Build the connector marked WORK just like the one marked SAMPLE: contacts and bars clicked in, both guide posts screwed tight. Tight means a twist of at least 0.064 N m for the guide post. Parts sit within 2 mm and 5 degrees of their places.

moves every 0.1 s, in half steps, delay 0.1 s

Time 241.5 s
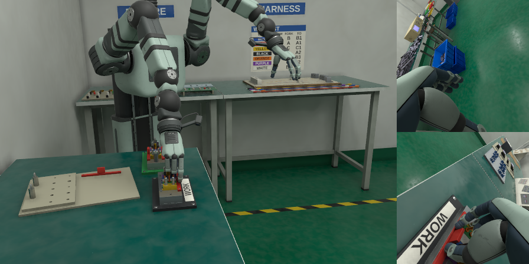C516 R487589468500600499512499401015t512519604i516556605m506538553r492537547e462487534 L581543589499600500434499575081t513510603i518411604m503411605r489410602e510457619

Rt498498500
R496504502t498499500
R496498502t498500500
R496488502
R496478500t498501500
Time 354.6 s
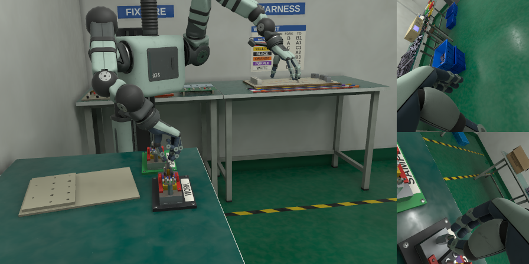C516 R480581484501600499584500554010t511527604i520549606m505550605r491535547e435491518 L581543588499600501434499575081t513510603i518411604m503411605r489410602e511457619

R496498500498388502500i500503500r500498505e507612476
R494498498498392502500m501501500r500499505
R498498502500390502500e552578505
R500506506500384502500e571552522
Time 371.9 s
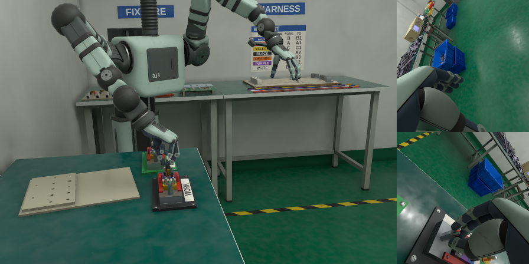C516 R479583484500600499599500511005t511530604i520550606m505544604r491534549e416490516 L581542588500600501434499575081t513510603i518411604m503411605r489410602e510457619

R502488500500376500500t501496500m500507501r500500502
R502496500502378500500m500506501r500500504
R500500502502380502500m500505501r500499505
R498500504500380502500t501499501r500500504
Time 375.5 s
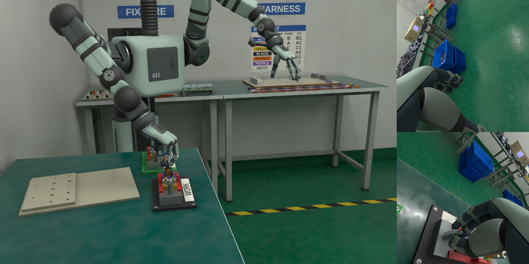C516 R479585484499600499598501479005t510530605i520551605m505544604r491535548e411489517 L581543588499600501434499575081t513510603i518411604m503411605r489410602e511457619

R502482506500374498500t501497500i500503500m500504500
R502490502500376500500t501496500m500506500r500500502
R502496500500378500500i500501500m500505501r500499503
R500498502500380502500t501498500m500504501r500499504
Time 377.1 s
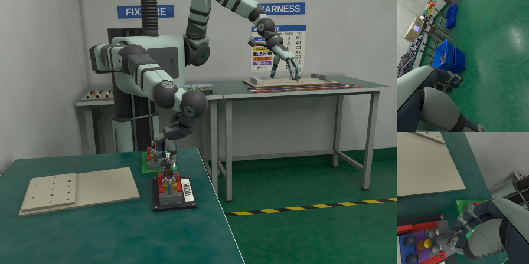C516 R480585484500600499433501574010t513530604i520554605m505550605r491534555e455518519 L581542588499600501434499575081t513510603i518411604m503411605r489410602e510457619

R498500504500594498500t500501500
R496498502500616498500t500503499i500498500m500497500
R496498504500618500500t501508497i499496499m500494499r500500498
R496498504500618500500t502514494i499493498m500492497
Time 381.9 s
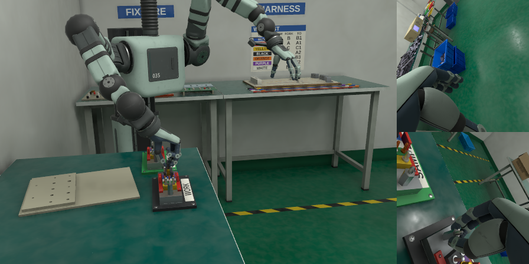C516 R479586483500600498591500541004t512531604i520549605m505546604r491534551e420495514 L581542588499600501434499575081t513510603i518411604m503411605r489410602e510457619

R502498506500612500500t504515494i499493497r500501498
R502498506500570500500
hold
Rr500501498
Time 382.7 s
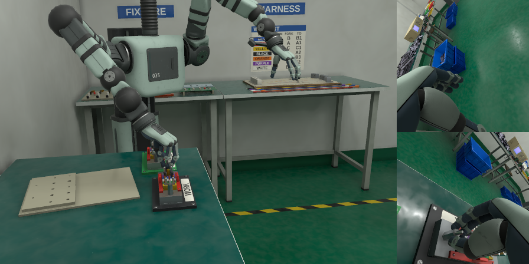C516 R478586483499600499594500467005t512531604i520549605m505546604r491536547e410490517 L581542588499600501434499575081t513510603i518411604m503411605r489410602e511457619

R504484506500452500500
R504478506500406500500t500499500m500501500
R502478502498382500500i500501500
R500484500500378500500t501498500i500503500m500504500r500500502
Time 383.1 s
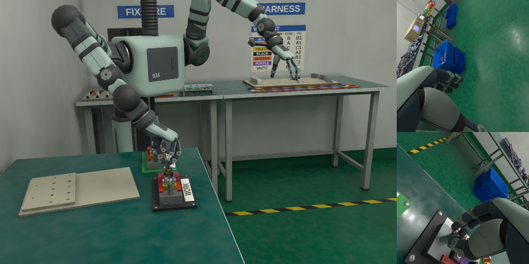C516 R479583484499600499599501511007t511529604i520550605m505547605r491535548e412490517 L581542588500600500434499575081t513510603i518411604m503411605r489410602e511457619

R500490502502378500500m500505500r500499504
R502496504502378500500t501498500r500498505
R500498504502378500500t500498500r500499505
R500498504500380502500
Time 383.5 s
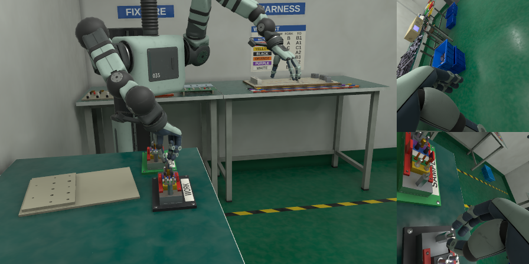C516 R480581484501600499554501584013t512527604i520553605m505552605r491534552e429498514 L581543588499600501434499575081t513510603i518411604m503411605r489410602e511457618

R498502504500380502500r500500502
R500508504500380502500e583564518
R498518504500382500500r501500501
R500520504500390500500
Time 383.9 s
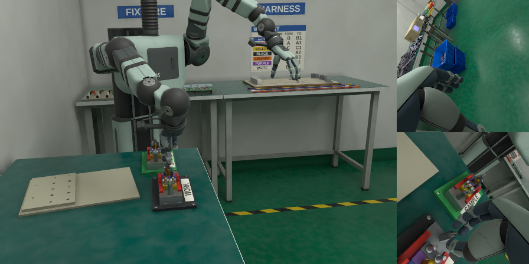C516 R480583484501600499469501595014t512526604i520553605m505552605r491534555e447512516 L581543588500600501434499575081t513510603i518411604m503411605r489410602e510457619

R498514504500430502500r500500501
Ri500499500
Rt500504500i499500500m500496500
hold
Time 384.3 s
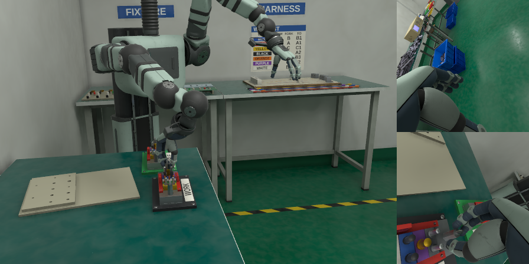C516 R480586484500600499433501574014t512526604i520553605m505552605r491534556e455518519 L581543588499600500434499575081t513510603i518411604m503411605r489410602e510457619

hold
R498498502500510500500t500503500m500496500
R498498502500550500500t500503500m500495500
R498498504500594498500m500501500
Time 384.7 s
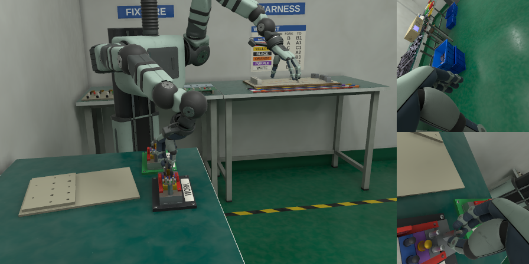C516 R480586484500600499438501579009t512530604i519554605m505549605r491534556e455518519 L581543588499600500434499575081t513510603i518411604m503411605r489410602e510457619

R498498504500614498500t500501500m500499499
R496500504500618500500t501504499i500498500m500497499r500500499
R496500504500618500500t502509497i500495499m499494498r500500498
R496498504498620500500t503514495i499493498m499492497r500500497
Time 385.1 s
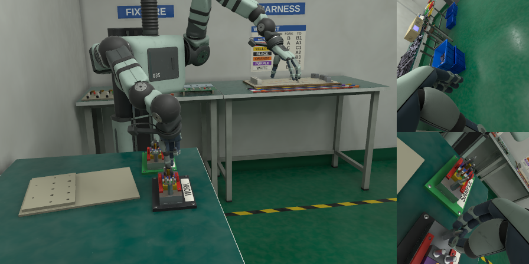C516 R480586484500600499526501596005t511531604i519552605m505546605r491534555e438508513 L581543588499600501434499575081t513510603i518411604m503411605r489410602e510457619

R498498506500620500500
R498498508500620498500t504514495i499493498r500500498
R498498508500620498500r500500498
R498498508498620500500t505514495r500500498e419460514
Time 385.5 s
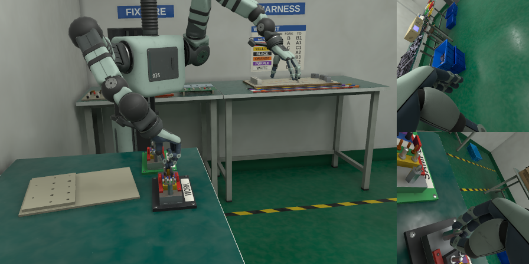C516 R479586483500600499586500551002t509532604i519551605m505542603r491534552e424498514 L581542588499600501434499575081t513510603i518411604m503411605r489410602e510457619

R500498508500620502500r500500498e435472515
R502498508500610500500t506514495r500500498
R502498508500570500500r500501498
R504498508498528500500t505510496i499495498m500499499r500500499
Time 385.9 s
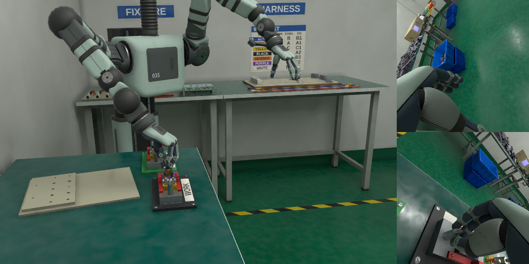C516 R478586483499600499596500473001t509533604i520551605m505542603r491534550e410491517 L581542588500600501434499575081t513510603i518411604m503411605r489410602e511457619

R506496506t501503499i500498499m500499500
R504492506500490500500t500499500i500501500m500501500r500499501
R504484506500448500500r500500501
R504478506500404498500t501500500i500501500m500501500
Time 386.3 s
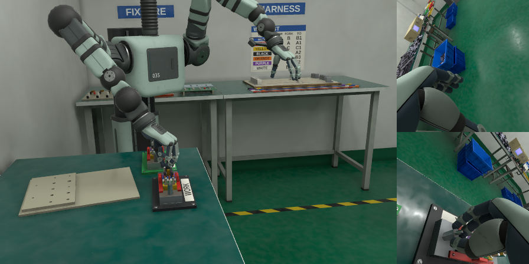C516 R479585484499600499598501481004t509531604i520552605m504543603r491534550e410490517 L581543588499600501434499575081t513510603i518411604m503411605r489410602e511457619

R504476504500382498500t501500500i500501500m500501500
R502482504500378500500t500497500i500503500m500504500r500500501
R502490502500378500500t500497500i500502500
R500496504502380502500t502496500m500507501r500500503
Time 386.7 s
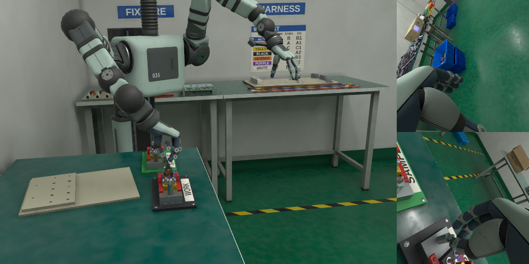C516 R479581484501600498584500554007t509530604i520554605m504545603r491534550e419493515 L581542588500600501434499575081t513510603i518411604m503411605r489410602e511457619

R500498504502380502500i500499500r500500503
R500498504500380502500t503498500m501505501r500500503
R498504504500380500500m501503501r500500502
R498508504500382500500t501499501r500500502e583566518
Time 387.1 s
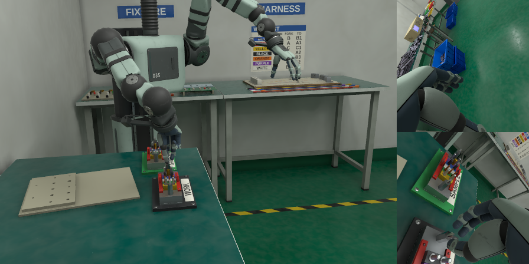C516 R480582484501600499512501599013t512526604i520554605m505552604r491534554e438506514 L581543588500600501434499575081t513510603i518411604m503411605r489410602e510457619

R498516504500382502500e575556524
R500520504500390502500e565540527
R500514504500430502500e537528518
Rt501503499m500499500e512512507
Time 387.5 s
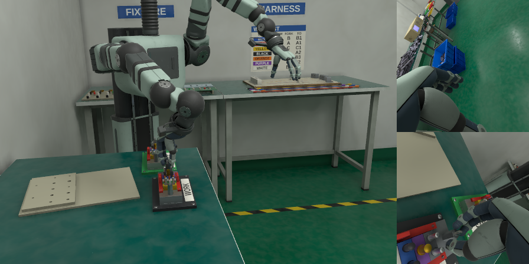C516 R480585484500600499436501577015t512526605i520553605m505553605r491534555e454516518 L581543588499600501434499575081t513510603i518411604m503411605r489410602e510457619

Rt501506499i500501500m500496500
R496498502t500506500
Rm500495500
R498500502500510500500t500501500m499500500
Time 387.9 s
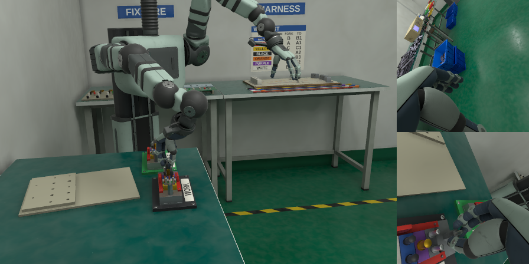C516 R480586484500600499433501574009t513530604i520554605m505550605r491534555e455517519 L581542588499600501434499575081t513510603i518411604m503411605r489410602e510457619

R498500504500550498500t501503499i500499500m500498499
R498500504500594498500t501505497i500497499m500497498r500500498
R496498502500616500500t501505498
R494498502500618500500t501506498i500497499m500497499r500500497
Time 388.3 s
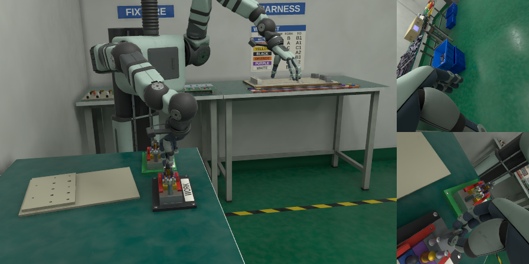C516 R480586484501600499473501596007t512531604i520553605m505548604r491534554e450516517 L581543588499600501434499575081t513510603i518411604m503411605r489410602e510457619

R496496506500618500500t502508498i499497500
R498496506500620500500t503509497i499496499m500497499r500500498
R498498506500622500500t503511496i499496499r500500498
R498498508498620500500t504513496i499495499m500497499r500500498
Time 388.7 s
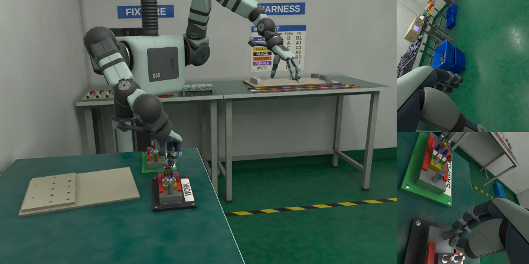C516 R480586483500600499556501583005t511531604i520552605m505546604r491534552e434505513 L581543588499600501434499575081t513510603i518411604m503411605r489410602e510457619

R498498508498620500500t504514495r500500498e409450511
R500498508500620498500r500501498
R502498508500620498500i499495498r500501498
R502498508500612500500t505514495r500501498
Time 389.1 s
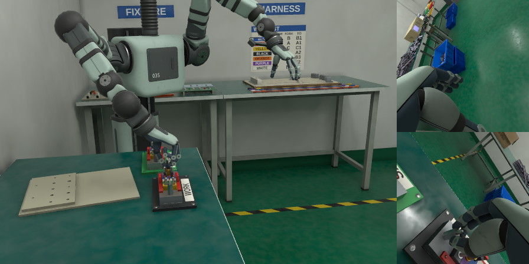C516 R478586483500600499599500510003t511532604i519551605m505545604r491534549e415494515 L581542588499600501434499575081t513510603i518411604m503411605r489410602e510457619

R504496508500572500500
Rr500501499
hold
hold
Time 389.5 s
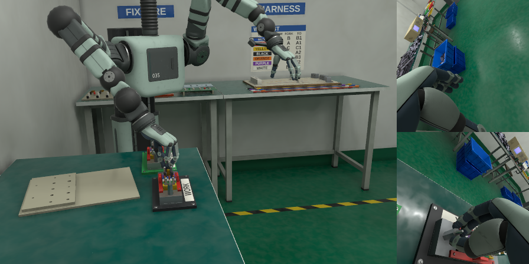C516 R478586483499600499595500468003t511532604i519551605m505545604r491535548e409490517 L581543588499600501434499575081t513510603i518411604m503411605r489410602e511457619

R506494506498500500500t504510496i500496499
R506492506498494500500t501503499i500499500m500499500
R506484506500454500500t500499500i500501500m500501500
R506478506500408500500
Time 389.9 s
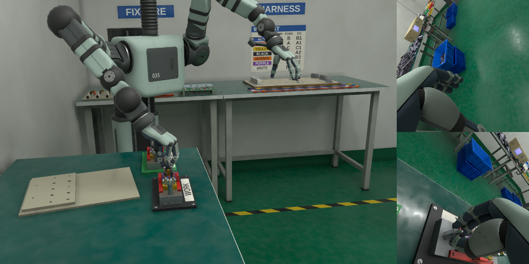C516 R478585483499600499598501479005t510531604i519552605m505545604r491536547e410490517 L581543588499600501434499575081t513510603i518411604m503411605r489410602e511457619

R504474506500382498500i500501500m500501500
R502480506500376500500t500499500i500502500m500502500
R502488502500376500500t500498500i500502500m500503500
R502496502502378500500t501496500m500505500r500499503
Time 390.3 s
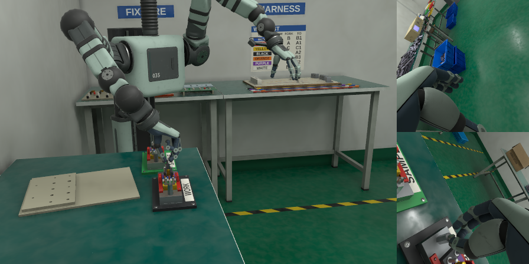C516 R479581484500600498585501552007t510530604i519553605m505546604r491536547e419493515 L581542588500600500434499575081t513510603i518411604m503411605r489410602e511457619

R500498502502378502500m500505501r500499504
R498498504500380502500t502497500m500504501r500499505
R498502504500380500500i500499500r500499505
R498510504500380500500t501499501e585568519
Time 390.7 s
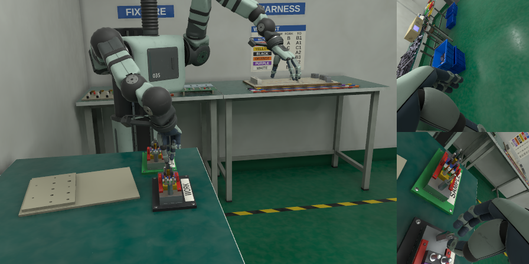C516 R480582484501600499513501599014t512527604i519554605m505552605r491534552e438505514 L581543588499600501434499575081t513510603i518411604m503411605r489410602e510457619

R500518504500382502500i501499501e581556526
R500520504500390502500r500500501
R500512504500430502500r500500501
R498502504t500503500i500498500m500499501
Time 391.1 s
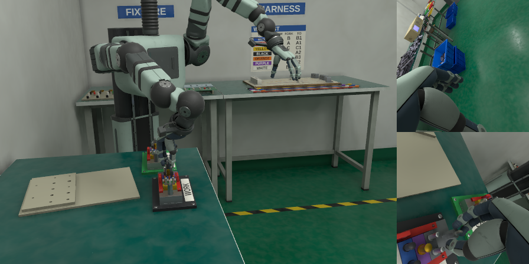C516 R480586484500600499434501575014t512526605i520554606m505552605r491534555e455517519 L581543588499600501434499575081t513510603i518411604m503411605r489410602e510457618

Rt500506500i500495500m500496501
Rt500506500i500494500
Rt500506500i500494500m500494500
R498498502500510500500t501503499i499497499m500498499
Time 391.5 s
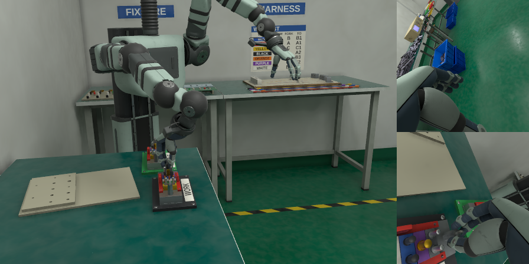C516 R480586484500600499433501574008t512530605i521550606m505550606r491534555e455517519 L581542588499600500434499575081t513510603i518411604m503411605r489410602e510456619

R498500502500550498500t501509496i498495497m500496497r500500499
R498500502500594498500t502515494i498492497m499493496r500500497
R498500502500614500500t502516493i498491496m499492496
R498498504500618500500t502515494i498491497
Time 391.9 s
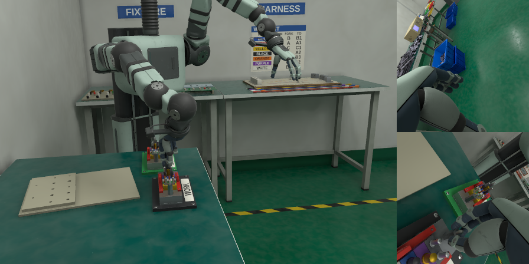C516 R480586484501600499473501596005t512532604i520550606m505548605r491534554e450516517 L581543588499600501434499575081t513510603i518411604m503411605r489410602e511457619

R498498506498618500500m500494497r500500498
R500498506498618500500t502510497i499494498m500497499r500500498
R500498506500618498500t502512496i499493498r500500498
R500498506500618498500t503514495m500496498r500500498
